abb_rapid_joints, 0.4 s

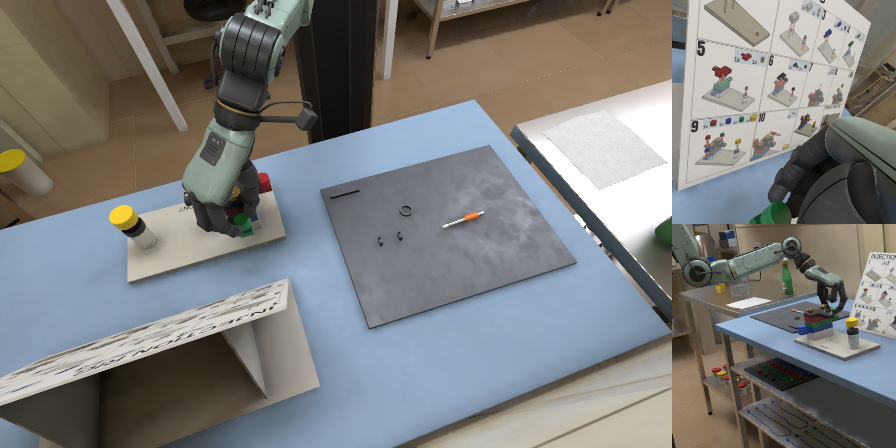R joints -5 11 91 -20 -71 34, 653 1 107, 0 0 -100, 89 -46 0, 18, tips 19 39 148, 30 76 150, 8 75 149, -13 51 68. Torso joints 839. Base. Camera 936 246 600, -51 -14 -85, -20 98 -4
MoveAbsJ [-5.1,11.1,91.0,-20.0,-70.7,33.8], vmax, fine, tool0;
g_MoveTo 17.7;
Set_thumb [19.2,38.8,148.0];
Set_index [30.5,76.4,149.7];
Set_middle [7.8,74.8,149.4];
Set_ring [-13.4,51.2,67.9];
Set_torso [839.3];
Set_base [0.0,0.0,0.0];

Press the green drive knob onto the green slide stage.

MoveAbsJ [-5.1,11.0,90.2,-20.1,-69.8,34.2], vmax, fine, tool0;
g_MoveTo 2.9;
Set_thumb [19.6,47.4,145.6];
Set_index [29.8,71.6,148.5];
Set_middle [7.4,71.1,147.4];
Set_ring [-13.4,50.4,68.4];
